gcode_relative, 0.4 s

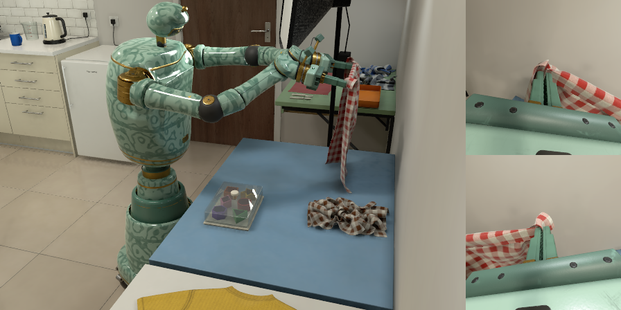R 784 -94 1205, 98 1 -20, 1 -100 0, 2. L 787 131 1207, 92 33 -19, 34 -94 0, 3. Base. Camera 888 -1595 1638, -28 86 -43, 95 30 -2

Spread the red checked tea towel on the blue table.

T1 G91 G1 X-2.6 Y-2.0 Z-1.0 A0.1 B0.4 C-0.3 S2.7
T2 G91 G1 X-2.1 Y-2.0 Z-1.5 A-0.1 B0.5 C-0.7 S3.1
